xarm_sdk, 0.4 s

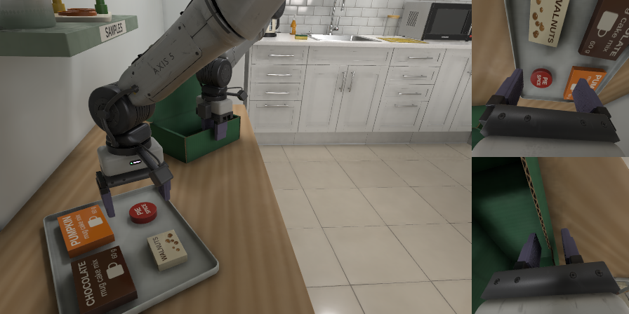R 129 48 58, 0 0 -100, -88 47 0, 38. L 164 421 79, 0 0 -100, 72 70 0, 87. Base. Camera -95 818 402, 18 -87 -47, -98 -22 3
right.set_servo_cartesian([128.7, 47.7, 57.6, -179.8, -0.1, -118.1])
right.set_gripper_position(343)
left.set_servo_cartesian([164.5, 420.9, 79.1, -180.0, 0.0, 134.1])
left.set_gripper_position(787)
base.move(0.0, 0.0, 0.0)

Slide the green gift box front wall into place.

right.set_servo_cartesian([128.2, 47.7, 53.5, -179.8, -0.1, -118.1])
right.set_gripper_position(270)
left.set_servo_cartesian([164.4, 420.8, 79.1, -180.0, 0.1, 134.1])
